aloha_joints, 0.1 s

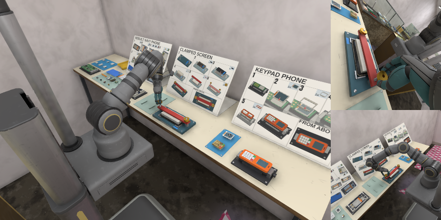R joints 0 60 44 72 -35 105 -170, 424 141 84, -6 -5 -100, -80 -60 7, 22, tips 13 22 104, 20 56 105, 6 56 105. Torso joints 565. Base. Camera -132 -576 680, 51 62 -59, 73 -68 -9
[0.000, 1.051, 0.774, 1.252, -0.614, 1.831, -2.968, 0.27, 0.013, 0.022, 0.104, 0.020, 0.056, 0.105, 0.006, 0.056, 0.105, 0.565, 0.000, 0.000, 0.000]

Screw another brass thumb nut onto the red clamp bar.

[0.009, 1.049, 0.773, 1.271, -0.618, 1.809, -2.966, 0.09, 0.014, 0.037, 0.100, 0.019, 0.048, 0.103, 0.006, 0.051, 0.103, 0.565, 0.000, 0.000, 0.000]
